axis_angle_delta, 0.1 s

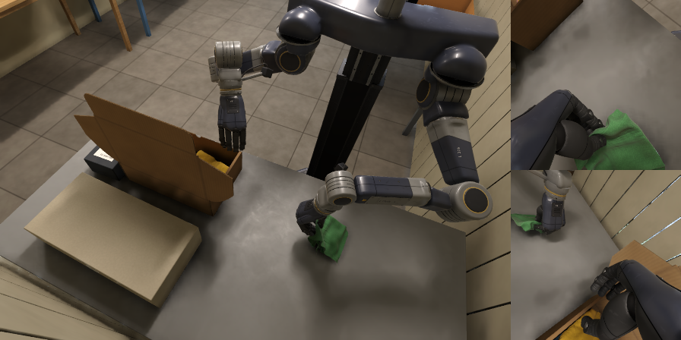R 349 -275 1012, 0 0 -100, 87 50 0, 40, tips 15 20 124, 21 74 126, 4 74 125, -13 75 122, -28 77 109. L 424 26 843, 0 44 -90, 1 90 44, 0, tips 14 -36 125, 22 -50 126, 2 -50 126, -12 -47 122, -28 -48 109. Base. Camera 858 -24 1642, -55 -21 -81, -40 92 4

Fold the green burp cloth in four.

right position: 0.0 0.0 0.0; gripper: 4.0; thumb: 0.0 0.0 0.0; index: 0.0 -0.1 0.0; middle: 0.0 0.0 0.0; ring: 0.0 0.0 0.0; little: 0.0 0.0 0.0
left position: 0.0 -1.2 -1.0; rotation: -0.72 -0.70 0.03 0.1; thumb: 0.5 -3.9 -2.0; index: -0.3 2.2 -1.0; middle: 0.3 1.1 -0.6; ring: 0.0 -0.1 0.0
base: 0.0 0.0 0.0
